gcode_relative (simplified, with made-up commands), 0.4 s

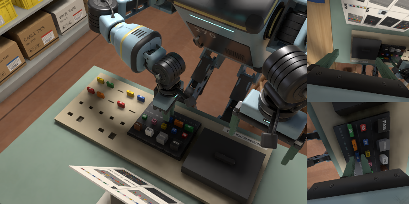R 470 34 70, 0 0 -100, 99 11 0, 20. L 555 332 286, 0 0 -100, 0 -100 0, 110. Camera 941 368 819, -49 -42 -76, -61 79 -3

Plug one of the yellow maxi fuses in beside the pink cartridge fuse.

T1 G91 G1 X-4.7 Y-43.9 Z2.8 A0.1 B-0.6 C0.0 S19.8
